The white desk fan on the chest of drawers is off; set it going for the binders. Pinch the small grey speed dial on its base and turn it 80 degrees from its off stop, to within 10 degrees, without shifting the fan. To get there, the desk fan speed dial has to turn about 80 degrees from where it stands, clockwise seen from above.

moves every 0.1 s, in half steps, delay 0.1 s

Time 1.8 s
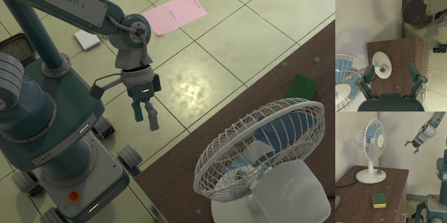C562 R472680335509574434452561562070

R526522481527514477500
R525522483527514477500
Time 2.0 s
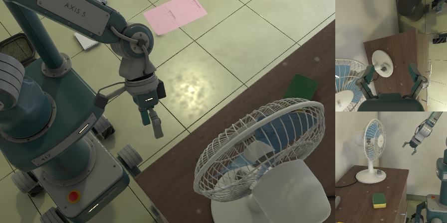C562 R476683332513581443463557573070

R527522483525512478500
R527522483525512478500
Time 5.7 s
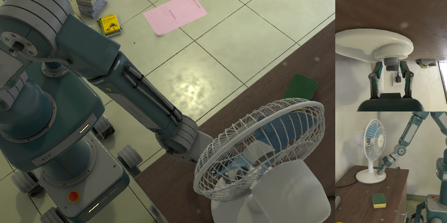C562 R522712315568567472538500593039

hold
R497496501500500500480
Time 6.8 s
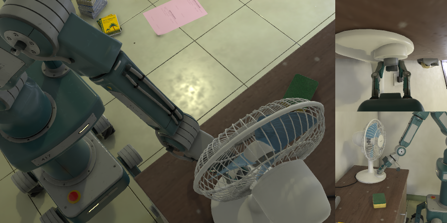C562 R522712315567567468543500590030

R500496500500528500500
R500496500499534497500
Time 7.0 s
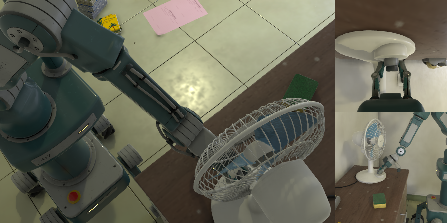C562 R522712315563567462552500586030

R502496501499536497500
R502494501500538500500
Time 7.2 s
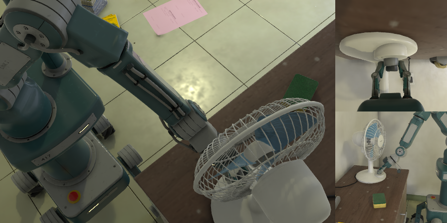C562 R522712315558567453563500578030

R502494501500538500500
R503494499498538499500
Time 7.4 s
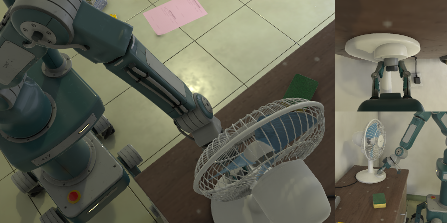C562 R522712315548568444576500565031

R503494499498538499500
R503494499498538499500
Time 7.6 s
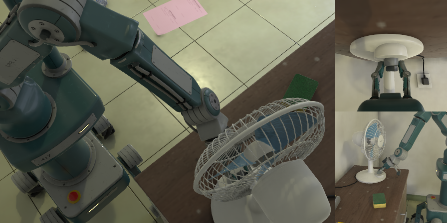C562 R522712315539568438584500554031

R503494499498538499500
R503494499498540499500
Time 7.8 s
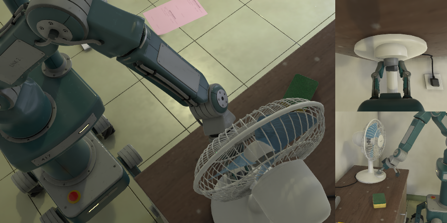C562 R522712315532568434590500544031

R503494499498540499500
R503494497498538499500
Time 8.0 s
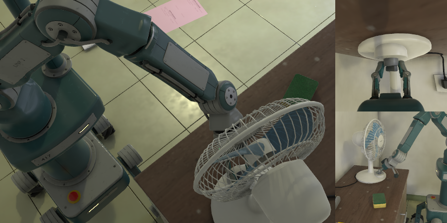C562 R522712315519568429596500526031

R503494497498538499500
R503494497498538499500
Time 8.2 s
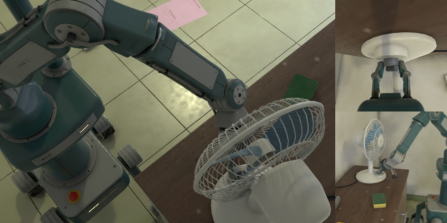C562 R522713315509568427599500512031

R502494496498538499500
R502494496498536499500
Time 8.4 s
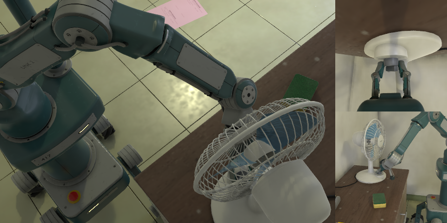C562 R522713315501568427600500501031

R502494496496532500500
R499494497497526501500
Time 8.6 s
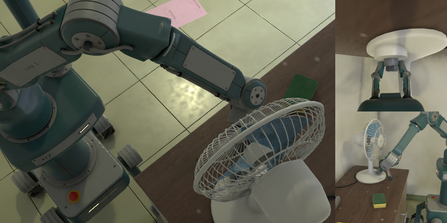C562 R522713315489567427599500485031

R499494497498514499500
hold
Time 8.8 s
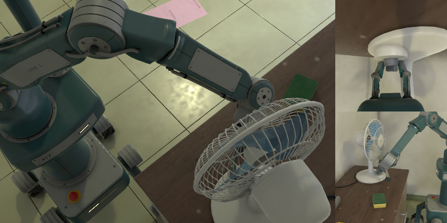C562 R522713315484567428598500479031

hold
hold
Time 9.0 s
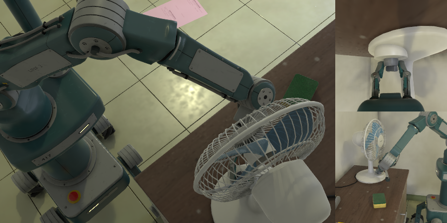C562 R522713315484567428598500479031

hold
hold
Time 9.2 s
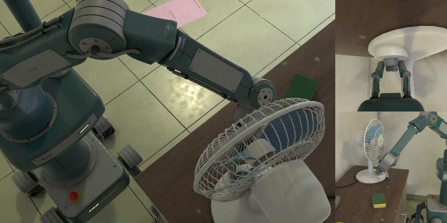C562 R522713315484567428598500479031

R499494497498500499539
R501492498
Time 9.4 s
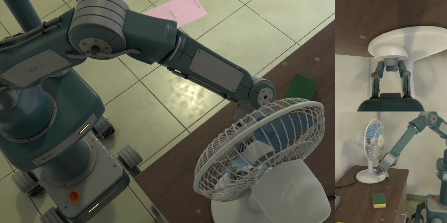C562 R522713315484567428598500479031

hold
R498494504
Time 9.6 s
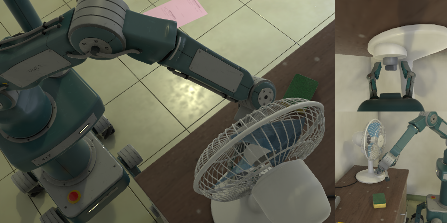C562 R522712315484567428598500478052

R500488511
R499478522502498501500
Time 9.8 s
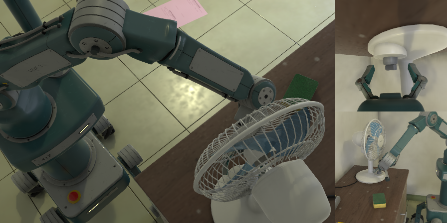C562 R522712315484567427598500479070

R500462539509492500500
R499448556516484498500
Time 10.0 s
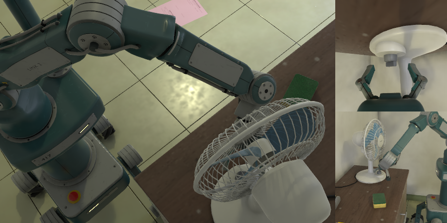C562 R522708320486569429598501481070

R496440570522478499500
R492438579527476499500
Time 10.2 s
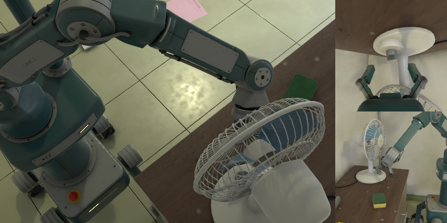C562 R523703325490573432599501487070

R486434583529476499500
R481434588527476499500
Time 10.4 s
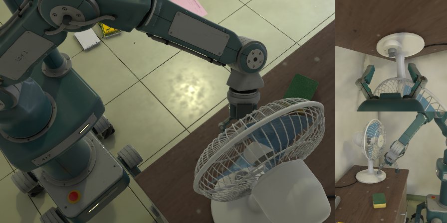C562 R522697334497579439600501497070

R477434588525478498500
R476440581524480500500
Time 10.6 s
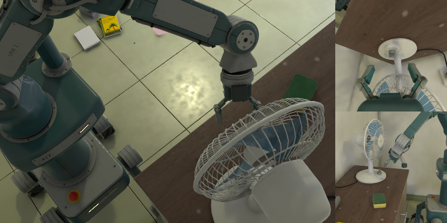C562 R520690344502585447600501506070

R483462549515488500500
R492486518
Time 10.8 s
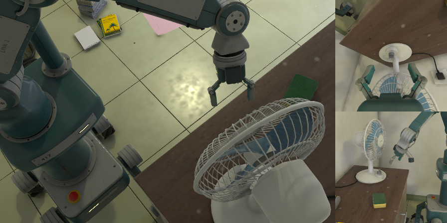C562 R518684351506589454599500513070

hold
hold
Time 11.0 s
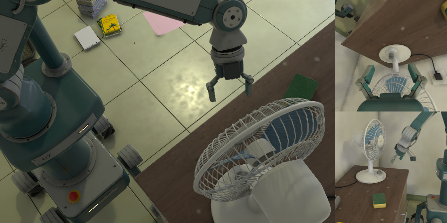C562 R517684352506589455599500513070

hold
hold
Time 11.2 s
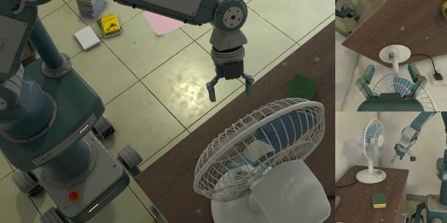C562 R517684352506589455599500513070

hold
hold
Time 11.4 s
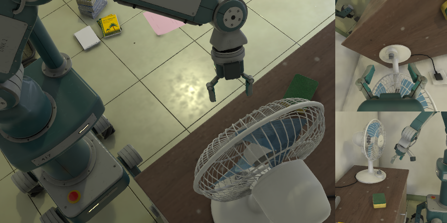C562 R517684352506589455599500513070

hold
hold
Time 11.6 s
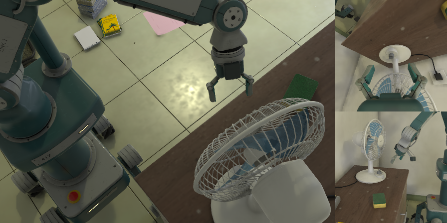C562 R517684352506589455599500513070

hold
hold
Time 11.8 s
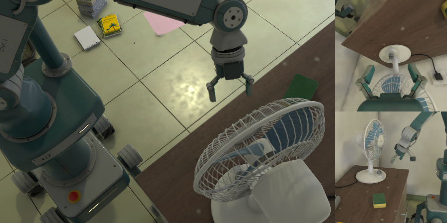C562 R517684352506589455599500513070

hold
hold
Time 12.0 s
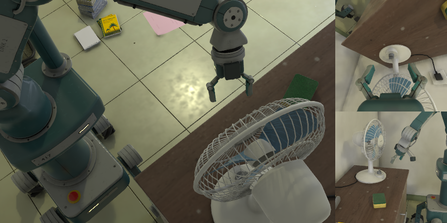C562 R517684352506589455599500513070

hold
hold
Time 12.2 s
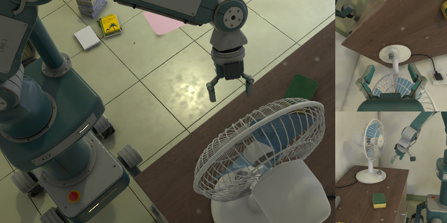C562 R517684352506589455599500513070

hold
hold
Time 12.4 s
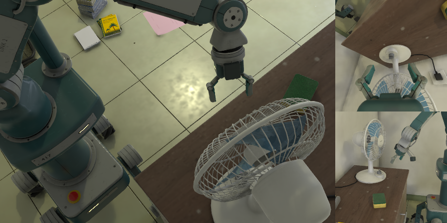C562 R517684352506589455599500513070

hold
hold
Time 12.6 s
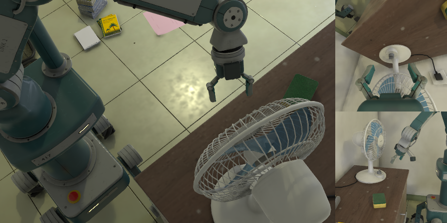C562 R517684352506589455599500513070

hold
hold
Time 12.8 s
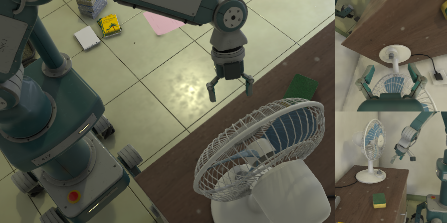C562 R517684352506589455599500513070

hold
hold
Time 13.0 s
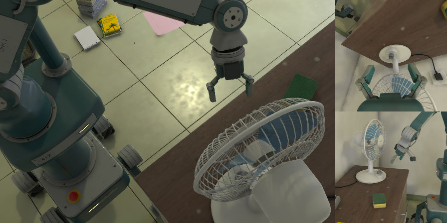C562 R517684352506589455599500513070

hold
hold
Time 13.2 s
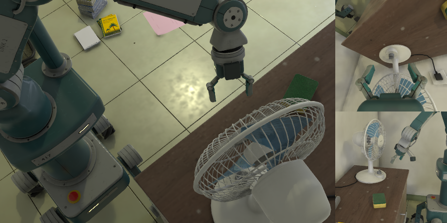C562 R517684352506589455599500513070

hold
hold
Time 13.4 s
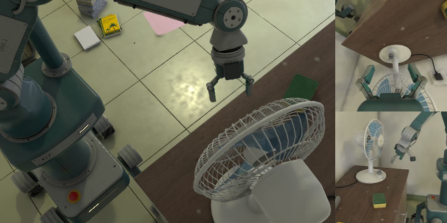C562 R517684352506589455599500513070

hold
hold
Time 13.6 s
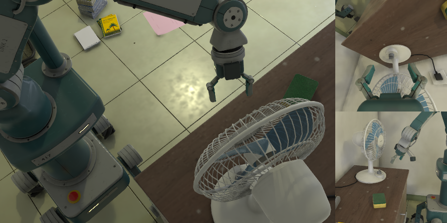C562 R517684352506589455599500513070

hold
hold
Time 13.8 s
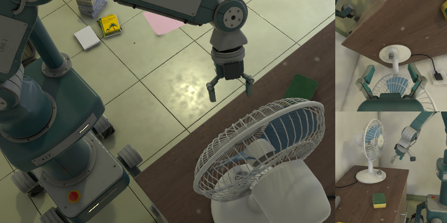C562 R517684352506589455599500513070

hold
hold
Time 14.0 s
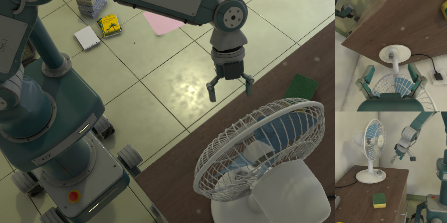C562 R517684352506589455599500513070

hold
hold
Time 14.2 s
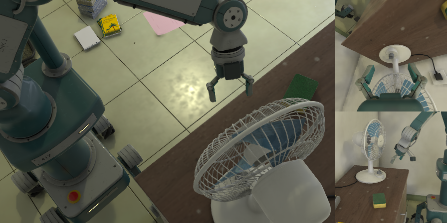C562 R517684352506589455599500513070

hold
hold
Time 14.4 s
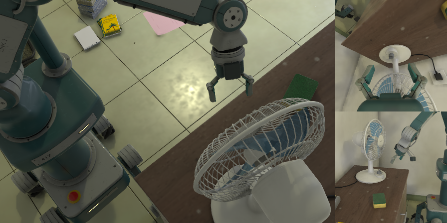C562 R517684352506589455599500513070

done
